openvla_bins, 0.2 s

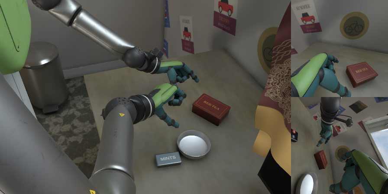R 95 34 824, 70 45 56, 27 -88 38, 53, tips 15 0 124, 15 93 125, 6 43 74, -10 40 66, -22 39 60. L 148 -34 1029, 55 82 18, -68 56 -47, 65, tips 15 8 124, 15 -101 125, 6 -43 74, -10 -40 65, -22 -39 58. Camera 744, 0 -73 -68

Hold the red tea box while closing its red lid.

128 128 128 128 128 128 141 128 128 128 128 128 128 128 128 128 128 128 128 128 128 128 113 101 118 140 152 137 173 128 128 128 128 128 128 128 128 128 128 128 128 129 128 129
